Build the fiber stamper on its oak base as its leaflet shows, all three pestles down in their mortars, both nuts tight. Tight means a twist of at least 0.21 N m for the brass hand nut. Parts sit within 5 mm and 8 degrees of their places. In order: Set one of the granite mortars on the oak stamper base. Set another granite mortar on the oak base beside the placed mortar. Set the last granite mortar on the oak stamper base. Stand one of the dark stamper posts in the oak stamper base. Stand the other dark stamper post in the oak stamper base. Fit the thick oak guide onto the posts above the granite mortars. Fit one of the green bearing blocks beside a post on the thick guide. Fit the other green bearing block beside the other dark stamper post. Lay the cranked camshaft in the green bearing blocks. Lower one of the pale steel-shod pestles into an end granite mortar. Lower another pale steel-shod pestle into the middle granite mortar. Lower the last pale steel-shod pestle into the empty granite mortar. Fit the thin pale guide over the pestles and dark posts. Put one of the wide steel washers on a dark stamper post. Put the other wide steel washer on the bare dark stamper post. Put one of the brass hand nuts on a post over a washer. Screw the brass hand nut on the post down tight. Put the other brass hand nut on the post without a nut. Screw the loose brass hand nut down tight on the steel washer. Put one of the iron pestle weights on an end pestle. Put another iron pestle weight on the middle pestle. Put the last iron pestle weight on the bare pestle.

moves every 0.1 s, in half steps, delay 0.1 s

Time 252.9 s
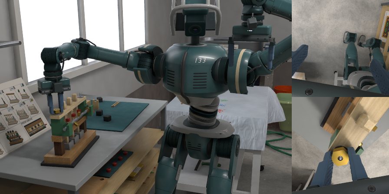C515 R411601566499600499591501540027e423550641 L582554523500600500413500549110e648524548

R502500501502526497500
hold
hold
R502500501501500498514
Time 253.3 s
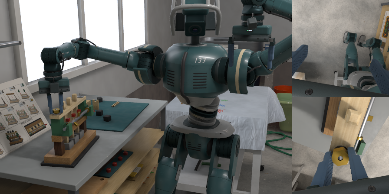C515 R411601566499600499595501530027e423550641 L583554523500600500413500549110e648524548

R502500501501500498512
hold
hold
R500500500501492498500
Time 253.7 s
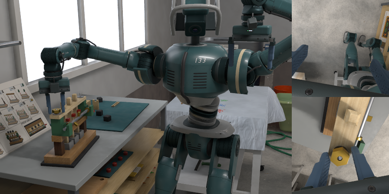C515 R412601566500600499595501530039e423550641 L583554523500600500413500549110e648524548

R500498500501452498500
R500498500498408499500e500500500
R500500500498388499500
R500500500500384500500
